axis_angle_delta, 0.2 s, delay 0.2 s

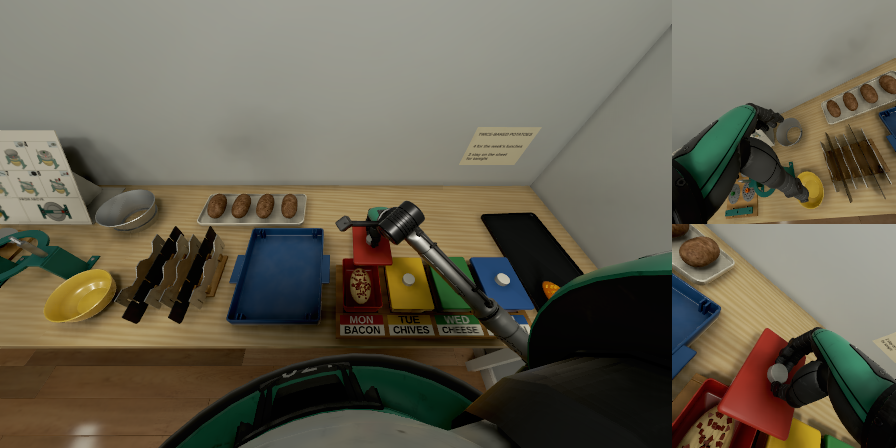R 412 -191 108, 1 0 -100, 98 -21 1, 21, tips 15 28 124, 23 65 125, 6 62 125, -10 42 56, -22 41 51. L 445 400 484, -1 0 -100, -100 0 1, 96, tips 15 12 123, 21 -106 124, 4 -106 125, -13 -107 122, -28 -104 102. Base. Head -12 50. Camera 80 -16 608, 62 -13 -77, -21 -98 0

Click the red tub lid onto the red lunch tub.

right position: -7.8 4.3 -0.4; rotation: 0.20 0.98 0.00 1.0; gripper: 0.6; thumb: 0.1 2.2 -0.7; index: -0.1 -1.0 -0.3; middle: 0.0 -1.1 -0.5; ring: -0.1 0.1 0.0; little: 0.0 0.1 0.0
left position: 0.0 0.0 0.0
base: 0.0 0.0 0.0
